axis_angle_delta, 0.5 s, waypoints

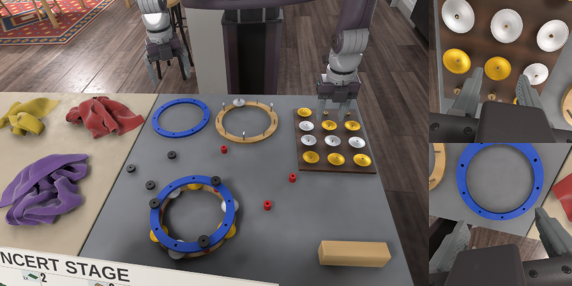R 314 -226 150, 0 1 -100, 43 -90 -1, 94. L 382 246 60, 0 0 -100, 1 -100 0, 49. Base. Camera 1015 57 592, -68 -17 -71, -14 98 -10

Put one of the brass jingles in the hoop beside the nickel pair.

right position: 0.0 -0.1 0.0
left position: 0.3 0.5 -1.0; rotation: 0.71 -0.69 0.14 0.3
base: 0.0 0.0 0.0
